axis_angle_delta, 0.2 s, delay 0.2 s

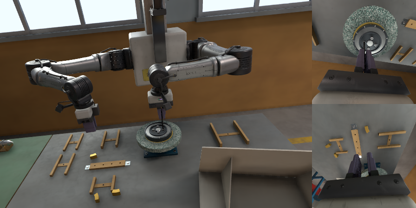R 450 -350 180, 0 0 -100, -100 0 0, 19. L 435 -60 180, -1 0 -100, -7 -100 0, 5. Base. Camera 1127 -141 627, -87 8 -49, 14 99 -9

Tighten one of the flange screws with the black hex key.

right position: 0.0 0.0 0.0
left rotation: 0.00 0.00 -1.00 6.0; gripper: 0.0
base: 0.0 0.0 0.0
